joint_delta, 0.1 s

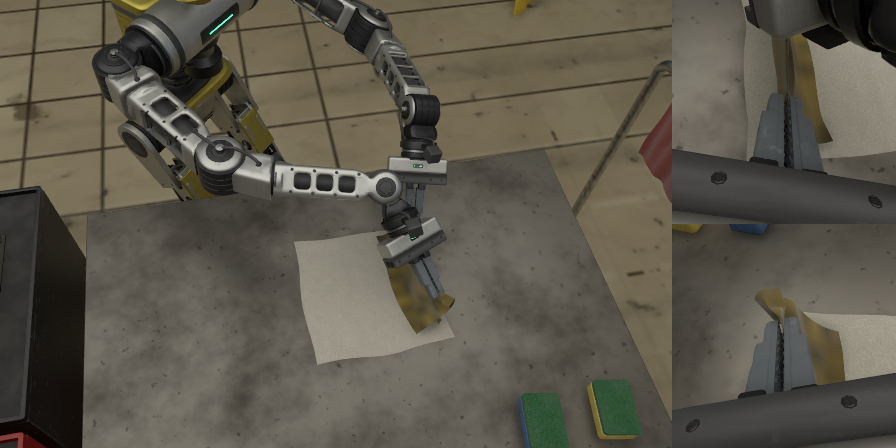R joints 88 14 -91 46 -142 59 71, 757 -206 957, 77 -32 -56, -38 -93 0, 3. L joints 78 1 -63 47 -102 55 -22, 649 -100 958, 39 -64 -67, -86 -51 -1, 3. Torso joints 347. Camera 886 -750 1986, -29 46 -84, 83 56 2

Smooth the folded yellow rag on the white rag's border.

R528553512577523549488502 L523496498528498525541502
